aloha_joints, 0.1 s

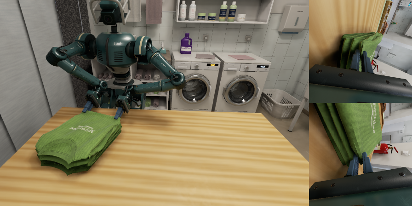R joints 92 -3 -138 120 -156 101 58, 410 -39 82, 89 -6 -45, 45 -3 89, 12. L joints 51 54 -100 132 -21 -77 8, 422 168 81, 89 -6 -45, 45 -3 89, 8. Torso joints 409. Base. Camera 1187 578 621, -86 -22 -46, -25 97 2
[0.893, 0.943, -1.749, 2.307, -0.367, -1.342, 0.143, 0.07, 1.610, -0.049, -2.405, 2.099, -2.718, 1.757, 1.016, 0.11, 0.409, 0.000, 0.000, 0.000]

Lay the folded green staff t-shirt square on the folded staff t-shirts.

[0.893, 0.944, -1.746, 2.313, -0.366, -1.348, 0.143, 0.20, 1.613, -0.054, -2.403, 2.099, -2.710, 1.764, 1.007, 0.20, 0.409, 0.000, 0.000, 0.000]
